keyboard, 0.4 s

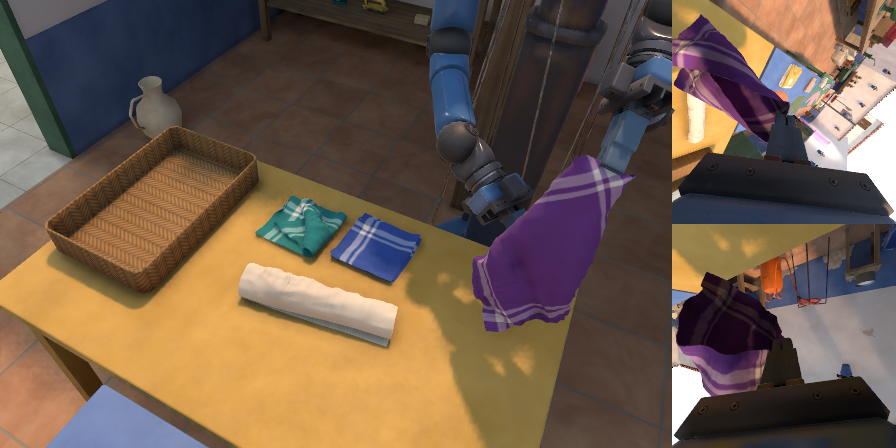R 342 621 549, 51 32 -80, 82 9 56, 2. L 350 393 487, -43 56 -71, 5 -77 -64, 2. Base. Camera 810, 1 72 69, 100 -2 0

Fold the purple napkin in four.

R> a18 r8 w17 i1 j6 x2 L> d13 f3 w3 i9 q8 j11 x1
